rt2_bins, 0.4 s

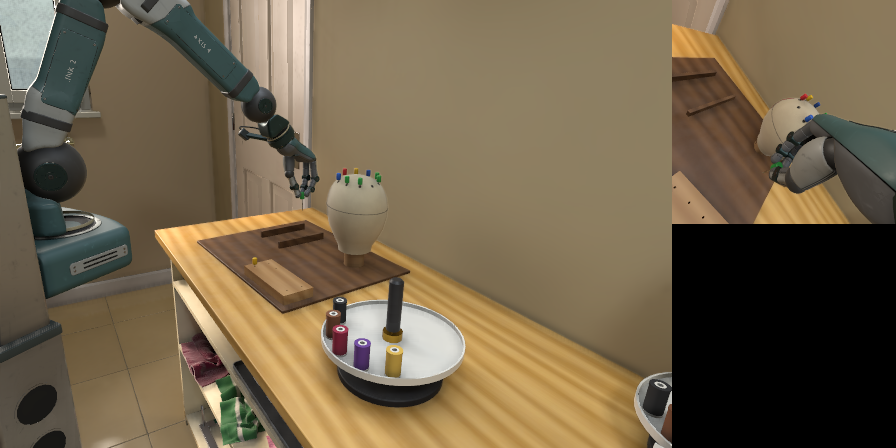R 506 -254 1032, -5 -11 -99, 93 -36 -1, 4, tips 15 36 124, 24 54 125, 6 55 124. Camera -417 -800 1308, 85 42 -32, 45 -89 3

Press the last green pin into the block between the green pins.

0 156 79 179 128 127 116 255 128 128 128 128 128 128 128 128 128
